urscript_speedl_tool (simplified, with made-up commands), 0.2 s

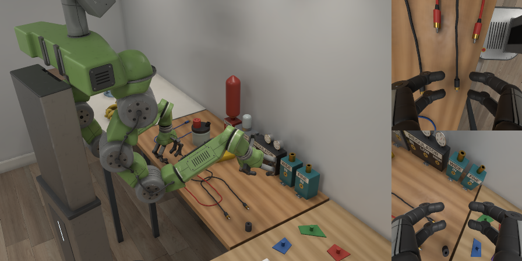R 211 873 1172, 50 79 37, 82 -29 -49, 40, tips 18 -28 131, 18 28 131, -18 28 131, -18 -28 131. L -172 1016 1490, 0 100 0, -77 0 -64, 40, tips 18 28 131, 18 -28 131, -18 -28 131, -18 28 131. Base. Camera 1061, -2 51 86, 100 5 0

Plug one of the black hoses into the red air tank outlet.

right: speedl(in_tool([0.001, -0.001, -0.001, 0.00, 0.00, 0.00]), a=5)
right: rq_move(174)
right: set_thumb([0.000, 0.000, 0.000])
right: set_index([0.000, 0.000, 0.000])
right: set_middle([0.000, 0.000, 0.000])
right: set_ring([0.000, 0.000, 0.000])
left: speedl(in_tool([0.001, 0.001, 0.011, 0.00, 0.00, 0.00]), a=5)
left: rq_move(179)
left: set_thumb([0.000, -0.014, 0.000])
left: set_index([0.000, 0.013, 0.000])
left: set_middle([0.000, 0.013, 0.000])
left: set_ring([0.000, -0.013, 0.000])
set_base([0.000, 0.000, 0.00])
